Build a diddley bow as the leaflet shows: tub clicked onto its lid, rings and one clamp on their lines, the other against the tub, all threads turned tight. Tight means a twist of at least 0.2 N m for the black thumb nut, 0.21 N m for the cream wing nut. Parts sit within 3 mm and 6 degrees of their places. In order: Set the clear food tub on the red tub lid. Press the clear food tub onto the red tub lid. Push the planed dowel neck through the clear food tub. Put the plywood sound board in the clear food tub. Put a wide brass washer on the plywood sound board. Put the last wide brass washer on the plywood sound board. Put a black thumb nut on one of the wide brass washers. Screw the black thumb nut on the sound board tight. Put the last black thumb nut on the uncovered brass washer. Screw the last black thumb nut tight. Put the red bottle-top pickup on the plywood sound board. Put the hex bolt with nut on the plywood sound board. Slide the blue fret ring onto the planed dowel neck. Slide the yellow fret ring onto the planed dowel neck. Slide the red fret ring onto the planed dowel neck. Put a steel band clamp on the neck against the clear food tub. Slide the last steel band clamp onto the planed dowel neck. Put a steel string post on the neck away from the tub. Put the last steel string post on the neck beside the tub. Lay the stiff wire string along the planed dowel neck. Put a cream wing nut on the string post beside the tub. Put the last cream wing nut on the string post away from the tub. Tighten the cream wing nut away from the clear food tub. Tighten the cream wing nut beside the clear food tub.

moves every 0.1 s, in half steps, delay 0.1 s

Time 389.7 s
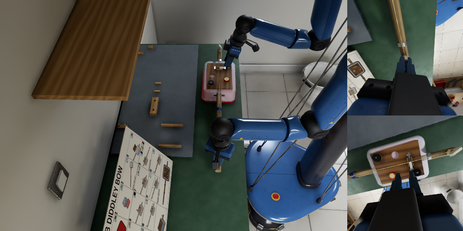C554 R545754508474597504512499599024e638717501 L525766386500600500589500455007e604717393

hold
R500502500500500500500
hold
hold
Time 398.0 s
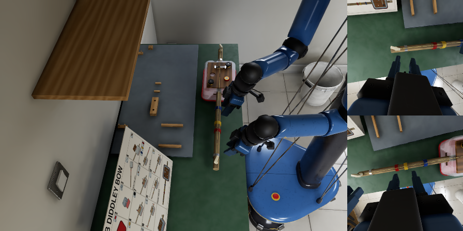C554 R535749438466594504512500599036e611716489 L534754393459589519542500591027e635716398

R517508619499500496492 L486522537478560489506
R518508629499502496500 L484522537478564487500
R520508628499502496493 L485522535478564487500
R520508626501500496500 L485524531478564487500
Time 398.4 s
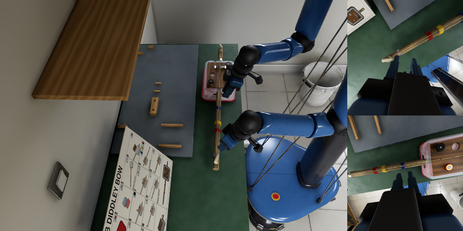C554 R538751463469595503512501599018e622718500 L530759401475595519577508564033e624718395

R520508626501500496496 L485524531478564487505
R520506626501502496500 L483522531478564487500
R518506625501502496495 L483520531478562487500
R515506607 L486516527482554489500
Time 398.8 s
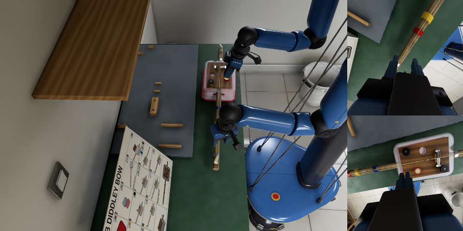C554 R543752491472596503513501599004e635717503 L527764407492599510598506518038e610718395

R513506583502500498500 L489514520487542492500
R507504545 L493508509493522497500
L498502502498506500503
hold
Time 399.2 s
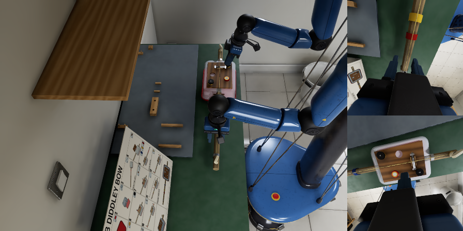C554 R546753509474597503513501599000e638717500 L524767412500600500599500486038e603717397

hold
hold
hold
hold
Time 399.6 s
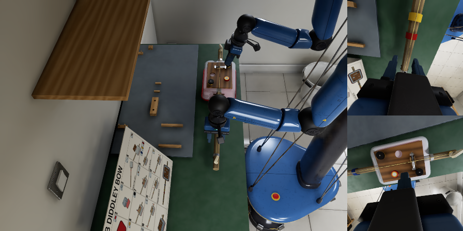C554 R546753509474597503513500599000e638717500 L524767412499600500599501486041e603717397

hold
hold
R500480500500500500523 L500470498500500500508
R500460500500500500540 L500438498500500500519
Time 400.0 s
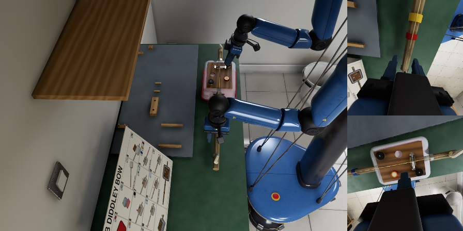C554 R546752509474597503513500599000e637717500 L524765412499600500599501486041e602717397

R500454502500500500540 L500420500
R500454502500500500540 L500418502501500504526
R500454500500500500540 L496422503502500514500
R500458500500500500534 L496434501505500519500
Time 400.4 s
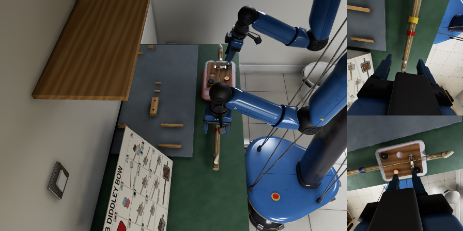C554 R546742509474597503513500599051e634717501 L524747412494600501599506486070e601717397

R500474500 L498460500504500514500
hold
hold
hold
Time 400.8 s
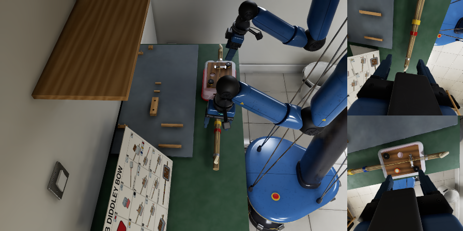C554 R546738509474596503513500599070e632718501 L524742412488599503598512487070e602717397

hold
hold
hold
R500500498
hold
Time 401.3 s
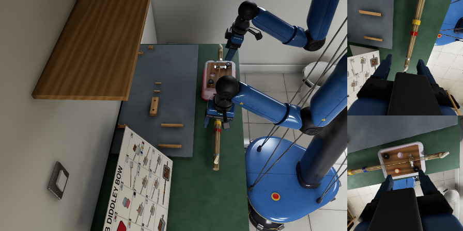C554 R546738509474597503513500599070e632718501 L523742412488599503598512487070e602717397

hold
hold
hold
hold
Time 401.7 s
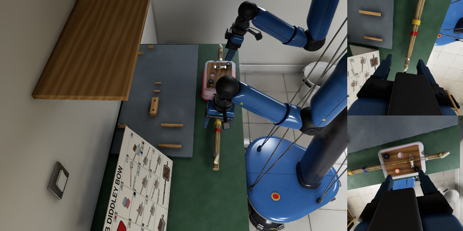C554 R545738509474597503513500599070e632718501 L523742412488599503598512487070e602717397

hold
hold
hold
hold
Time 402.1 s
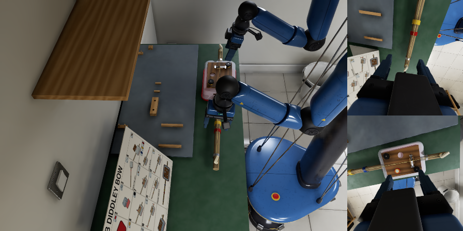C554 R545738509474597503513500599070e632718501 L523742412488599503598512487070e602717397

done
